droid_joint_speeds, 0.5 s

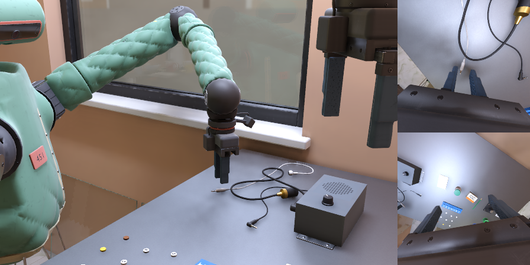R joints -14 127 25 91 125 -95 16, 682 -565 1239, 0 0 -100, 0 -100 0, 110. L joints 119 23 -111 117 110 -70 99, 609 -53 946, 0 -2 -100, 23 -97 2, 28. Torso joints 523. Camera 471 -983 1361, 8 95 -30, 100 -8 0

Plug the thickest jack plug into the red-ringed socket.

[0.00, 0.00, 0.00, 0.00, 0.00, 0.00, 0.00, 0.00, -0.04, -0.03, -0.06, 0.02, -0.07, 0.04, 0.01, 0.75, 0.001]
